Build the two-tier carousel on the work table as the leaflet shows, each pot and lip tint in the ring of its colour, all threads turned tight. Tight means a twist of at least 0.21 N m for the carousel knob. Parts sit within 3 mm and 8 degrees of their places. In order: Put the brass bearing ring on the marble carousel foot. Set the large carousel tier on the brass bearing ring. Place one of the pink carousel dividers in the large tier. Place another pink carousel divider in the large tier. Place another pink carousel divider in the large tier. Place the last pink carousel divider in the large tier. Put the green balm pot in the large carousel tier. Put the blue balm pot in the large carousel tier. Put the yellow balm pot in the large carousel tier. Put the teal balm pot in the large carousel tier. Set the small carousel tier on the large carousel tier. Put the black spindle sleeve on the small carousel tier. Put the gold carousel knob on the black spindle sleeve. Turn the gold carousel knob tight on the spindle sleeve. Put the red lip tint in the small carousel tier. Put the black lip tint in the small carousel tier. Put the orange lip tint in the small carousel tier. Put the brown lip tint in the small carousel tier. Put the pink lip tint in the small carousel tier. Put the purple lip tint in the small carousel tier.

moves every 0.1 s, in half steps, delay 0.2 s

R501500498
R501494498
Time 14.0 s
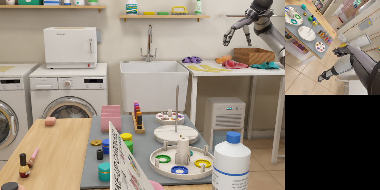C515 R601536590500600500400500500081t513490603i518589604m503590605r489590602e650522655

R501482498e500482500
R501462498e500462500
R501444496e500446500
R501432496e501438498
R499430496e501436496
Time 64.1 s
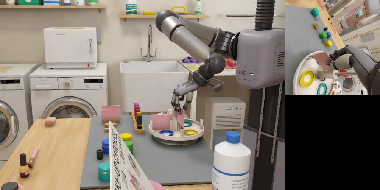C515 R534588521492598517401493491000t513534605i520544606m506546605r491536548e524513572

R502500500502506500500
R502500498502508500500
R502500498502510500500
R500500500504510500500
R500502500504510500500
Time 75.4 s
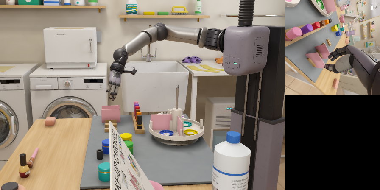C515 R466596593469595497509499400019t512524605i520555605m505555606r492534555e523529668

hold
hold
hold
hold
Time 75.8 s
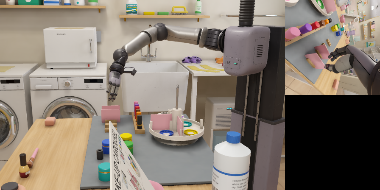C515 R466596592469595497509500400019t512524605i520555605m505555606r492534555e523529667

R501494494
R497490494
R497502494
R499516496502500500500
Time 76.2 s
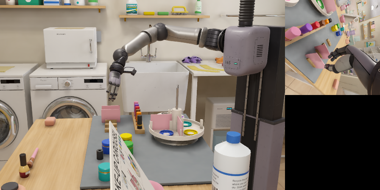C515 R466596592469595497509500400019t512524605i520555605m505555606r492534555e523529667

R500520498
hold
R502504498500500500500
hold
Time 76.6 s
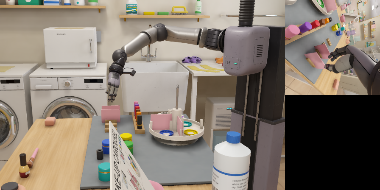C515 R465598591469595498509500400019t512524605i520555605m505555606r492534555e522530666

hold
R502498500
R502500500
R502512500
R502526500t500501499m500499499
R502538500i500499500
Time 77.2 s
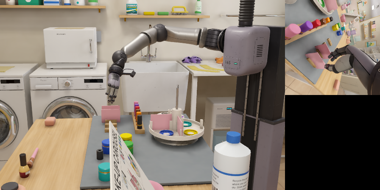C515 R465599591469595497509500400019t512524605i520555605m505555606r492534555e522530666

R502544500t500505500i500497500m500495500
R502538500t500504500i500496500
R502530498i500496500m500496500
R502518498t500501500i500499500m500499500
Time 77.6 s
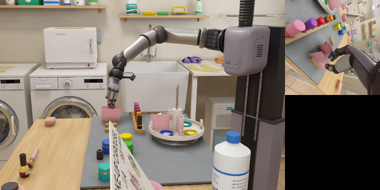C515 R465605592469595497509500400013t512527604i520552605m505551605r492534555e522534664

Rt501505499i499498500m500497499r500500499
Rt500501500i500499500m500499500r500500501
R504500500t500504499i500497499m500497499r500500499
Rt500502500i500496500m500496500r500500501
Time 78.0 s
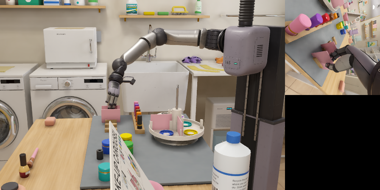C515 R465608591469595497509500400007t513530604i520550605m505549605r492534555e522535664

Ri500496500m500496500
Rt500502501m500496501
Rt500498501i500496500m500501500
Ri500496500m500501500
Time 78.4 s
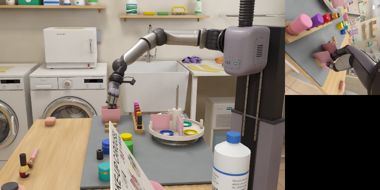C515 R465608592469595497509500400002t513532604i520546605m505546605r492534556e522535664

Rt500504499i500499500m500498499r500500499
Rt501508497i499499498m500495498r500500497
hold
R502492498i499497499
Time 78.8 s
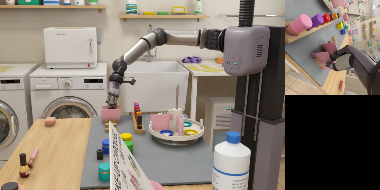C515 R465608592469595497509500400001t513531605i520544605m505545605r492534555e522535664

R502482498t500506498m500496498r500500498
R502470498r500500498
R504458499500498500500r500500498
R511442495498494500500
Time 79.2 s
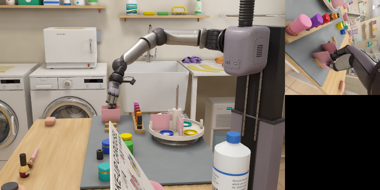C515 R465607592469595497509500400000t513532604i519544605m506544605r492534552e522534664

R521428491498488500500m499496499r500500498
R538422483498476500500
R554426474500464500500
R567438466498456500500r500501499
